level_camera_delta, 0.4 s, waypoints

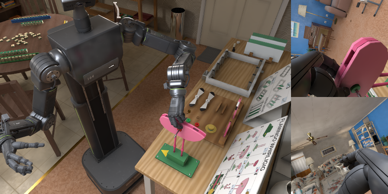R -376 597 364, 97 24 -1, 8 -35 -93, 81, tips 13 -10 103, 18 89 104, 3 90 105, -11 90 102, -24 88 86. L 113 695 549, 42 87 -26, 55 -2 83, 17, tips 12 -23 104, 20 -54 105, 5 -52 106, -8 -36 47, -18 -35 43. Base. Camera 981, -3 70 71, 100 4 0

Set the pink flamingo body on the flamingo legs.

R500500501500500500500 L500504501500500500485t501477492i498512496m500514494r500500500l500500500 B500500500
